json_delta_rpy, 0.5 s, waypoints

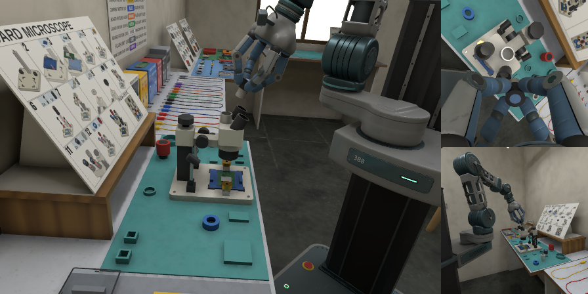R 322 -260 1046, 29 -28 -91, -57 -82 7, 23, tips 0 -20 156, 21 0 157, 0 22 157, -21 0 157. Base. Camera 868 204 1215, -64 -63 -43, -72 69 7

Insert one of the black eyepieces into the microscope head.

{"arm": {"position": {"x": 1.6, "y": 19.3, "z": -15.6}, "rotation": {"roll": -2.2, "pitch": 0.4, "yaw": 4.3}, "grip": 0.06, "thumb": {"thumb_x": 0.0, "thumb_y": 10.4, "thumb_z": -4.7}, "index": {"index_x": -17.0, "index_y": 1.0, "index_z": -8.0}, "middle": {"middle_x": 0.0, "middle_y": -17.9, "middle_z": -8.6}, "ring": {"ring_x": 18.0, "ring_y": 1.0, "ring_z": -9.0}}}
